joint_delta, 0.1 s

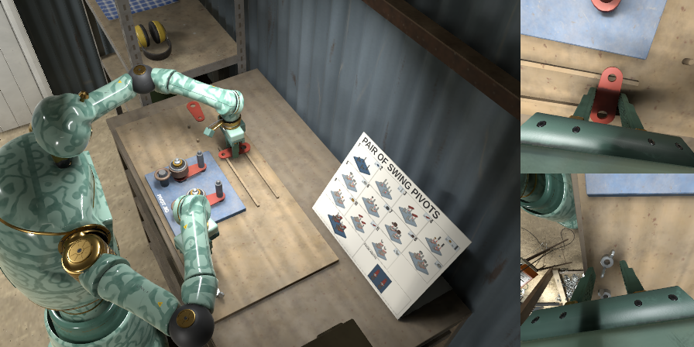R joints 115 65 -93 140 -117 111 -67, 360 -242 69, 0 0 -100, 96 26 0, 44. L joints 111 19 -101 69 132 -102 81, 613 118 40, 0 0 -100, 0 100 0, 41. Torso joints 228. Base. Camera 207 -960 1233, 28 59 -75, 90 -44 -1

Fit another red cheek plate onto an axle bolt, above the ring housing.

R500501500501500500500500 L530497516506539455472490 B500500500
